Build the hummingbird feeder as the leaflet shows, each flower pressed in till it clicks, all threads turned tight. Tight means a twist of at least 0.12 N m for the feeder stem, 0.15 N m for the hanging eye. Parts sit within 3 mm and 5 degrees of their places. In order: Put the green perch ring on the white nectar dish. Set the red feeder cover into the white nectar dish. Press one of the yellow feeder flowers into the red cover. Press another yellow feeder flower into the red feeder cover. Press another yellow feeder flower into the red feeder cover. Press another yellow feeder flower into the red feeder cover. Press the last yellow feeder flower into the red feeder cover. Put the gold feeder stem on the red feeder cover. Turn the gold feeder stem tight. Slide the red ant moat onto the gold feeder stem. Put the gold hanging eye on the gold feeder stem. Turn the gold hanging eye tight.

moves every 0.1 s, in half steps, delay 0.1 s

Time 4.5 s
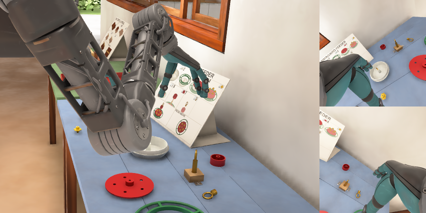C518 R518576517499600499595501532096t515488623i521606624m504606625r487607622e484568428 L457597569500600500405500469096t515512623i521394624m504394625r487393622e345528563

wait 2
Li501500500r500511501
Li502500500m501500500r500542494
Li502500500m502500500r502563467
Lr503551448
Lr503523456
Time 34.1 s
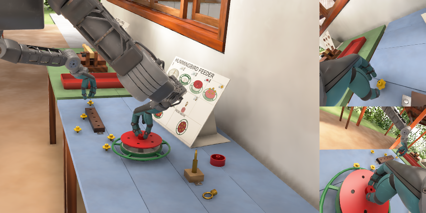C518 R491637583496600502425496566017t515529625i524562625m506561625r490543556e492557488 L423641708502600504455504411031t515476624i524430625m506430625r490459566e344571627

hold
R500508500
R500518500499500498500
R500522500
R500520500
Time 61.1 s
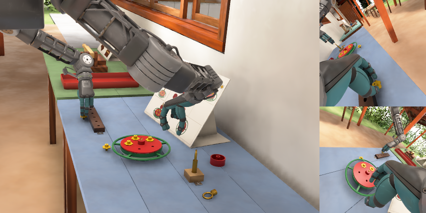C518 R517622563497600502425497566040t515519625i524574625m507574625r490540566e499547475 L426646661502600496468504595015t515469625i523437626m507440626r490460566e353552656

L500502500t500495500i500506500m500506500
Lt499500500i500506500m500501500
Li500507500m499500499
Lt500495498i500502499m499504498
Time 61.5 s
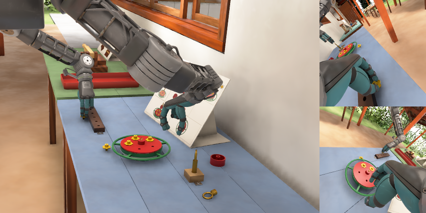C518 R517622563497600502425497566040t515519625i524574625m507574625r490540566e499547475 L426647661502600496468505595008t516467625i524443626m507444627r490460566e354553656

Lt501489497i499502498m499507498r500500499
Lt502484495i499503497m500508497r500500497
L499500498t502485496i499504498
L499492498t502484495i499505498r500500497
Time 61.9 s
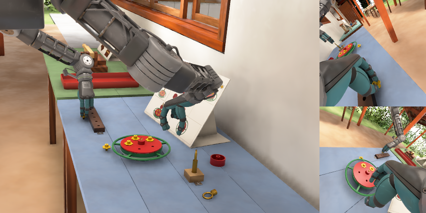C518 R517622563497600502425497566040t515519625i524574625m507574625r490540566e499547475 L426647661502600496468504595006t515466625i524445625m506445626r490460565e354553656

L500480500t501484495r500500497
L501466502i499506498m499508496
L501458502r500500497
L500462500
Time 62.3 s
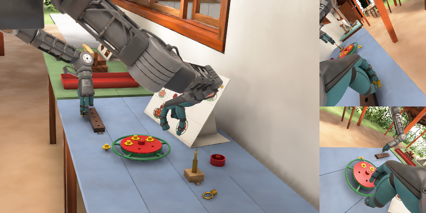C518 R517622563497600502425497566040t515519625i524574625m507574625r490540566e499547475 L426643661502600496468504595005t515466625i524445625m507445626r490460561e352551657

L500474500r500499497
L500488500
hold
Li498505498r500499498
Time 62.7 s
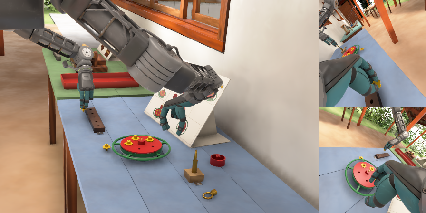C518 R517622563497600502425497566040t515519625i524574625m507574625r490540566e499547475 L426638661501600496469504595005t515466625i524446625m506446626r490459558e349548658

hold
L506500494
L524496469e508502502
L544494438e515508498
L556492419
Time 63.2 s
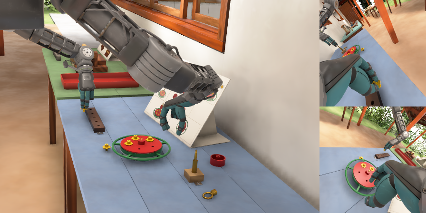C518 R517622563497600502425497566040t515519625i524574625m507574625r490540566e499547475 L427637661501600496468504595005t515466625i523445625m506446626r490458556e350548658

L562492413
L562492413
L562492413499500498500
L562492413
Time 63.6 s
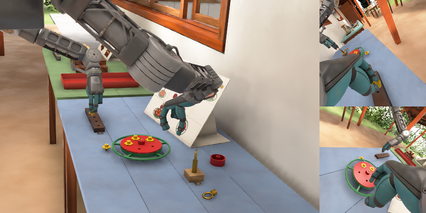C518 R517622563497600502425497566040t515519625i524574625m507574625r490540566e499547475 L440636642501600496468504595005t515466625i523445625m506446626r490458556e355552656

L562492413
L564490412
L562490413
L561492412
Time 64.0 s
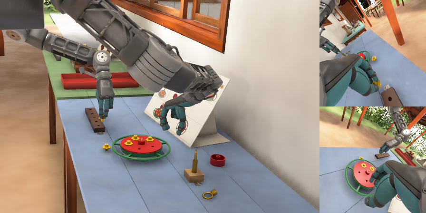C518 R517622563497600502425497566040t515519625i524574625m507574625r490540566e499547475 L452634625502600496468505595005t515466625i523445625m506446626r490458556e363558652

L562492413e557520475
L562492413
L563490415
L561490412
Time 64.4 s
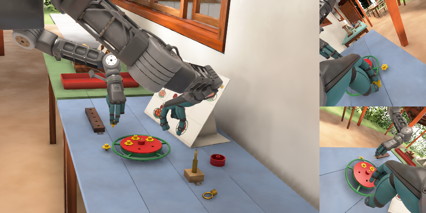C518 R517622563497600502425497566040t515519625i524574625m507574625r490540566e499547475 L463633609502600496468505595005t515466625i523445625m506446626r490458556e375563646

L561492412
L562492413
L561494416
L561502416
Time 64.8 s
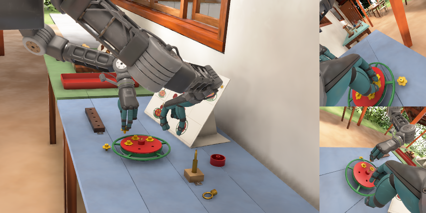C518 R517622563497600502425497566040t515519625i524574625m507574625r490540566e499547475 L478631589501600496468505595005t515466625i523445625m506446626r490458556e388566637

L556510419
L539518441
L523520468
L508516490
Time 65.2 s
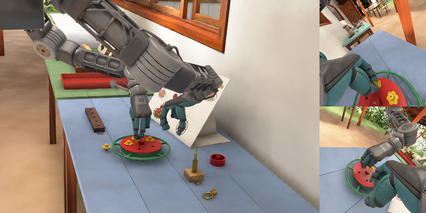C518 R517622563497600502425497566040t515519625i524574625m507574625r490540566e499547475 L489632573501600495468505595005t515466625i523445625m506446626r490458556e401567626

L504508495
hold
L499502498
hold
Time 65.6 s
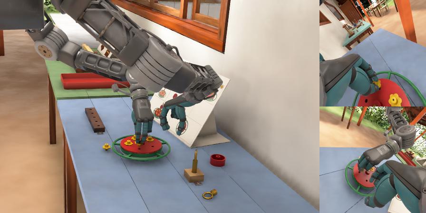C518 R517622563497600502425497566040t515519625i524574625m507574625r490540566e499547475 L490635572502600496468505595005t515466625i523445625m506446626r490458556e402567624

hold
L502504503
L505508504
L504510502
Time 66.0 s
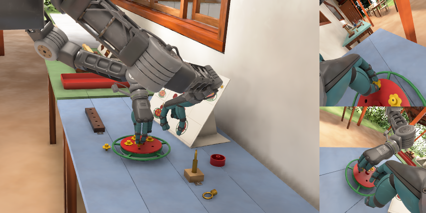C518 R517622563497600502425497566040t515519625i524574625m507574625r490540566e499547475 L490635572502600496468505595005t515466625i523445625m506446626r490458556e402567624

L503508501
L500512500
L500514500
L500512500
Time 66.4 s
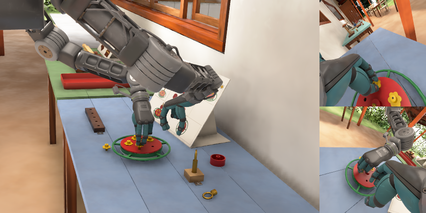C518 R517622563497600502425497566040t515519625i524574625m507574625r490540566e499547475 L491637572502600496468505595005t515466625i523445625m506446626r490458556e403567623

hold
hold
hold
Lt502485495i499505498m499509495r500499500
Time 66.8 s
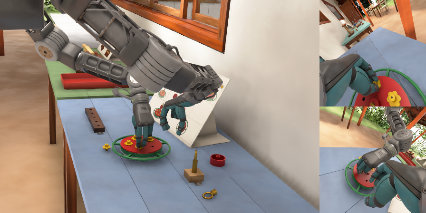C518 R517622563497600502425497566040t515519625i524574625m507574625r490540566e499547475 L491639572502600495468505595005t515465625i523445625m506446626r490458556e403567622

L500502500
L500512500
L497522499t501487496i499504499m500507497
L496526500t501489497i499503499m500506498
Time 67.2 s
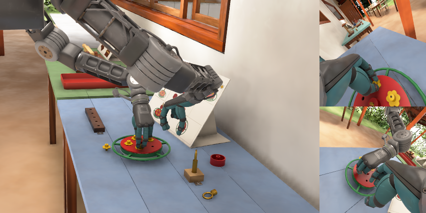C518 R517622563497600502425497566040t515519625i524574625m507574625r490540566e499547475 L491640572502600495468505595004t516465625i524445625m505447625r490457556e403567622

L491530501i499504499
L491530501t500487496i499505498
Lt500486496i499506498m500507497
Lt500485495
